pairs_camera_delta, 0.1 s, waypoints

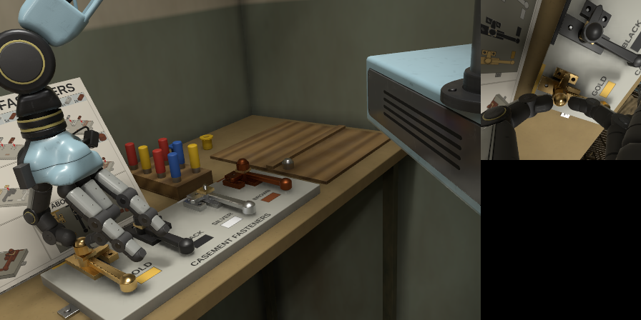R -239 127 698, 17 93 33, 92 -4 -38, 22, tips 0 -24 158, 30 124 157, 0 21 160, -30 120 161. Base. Camera 401, -11 -93 -35

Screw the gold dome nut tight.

position x=+0 y=+0 z=+1 rotation rx=-1.3 ry=-10.8 rz=-4.2 grip=-18 thumb thumb_x=+0 thumb_y=+0 thumb_z=+0 middle middle_x=+0 middle_y=-4 middle_z=+0 ring ring_x=+0 ring_y=+4 ring_z=-4 | base forward=+0 left=+0 turn_left=+0.0
